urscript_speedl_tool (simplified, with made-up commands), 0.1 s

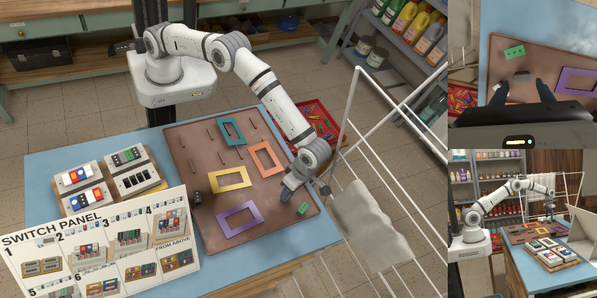R 309 855 456, 0 100 0, -77 0 -64, 58. Base. Camera 1779, 8 81 58, 99 -10 0

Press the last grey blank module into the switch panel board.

speedl(in_tool([0.002, -0.005, 0.025, 0.00, 0.00, 0.00]), a=5)
rq_move(121)
set_base([0.000, 0.000, 0.00])
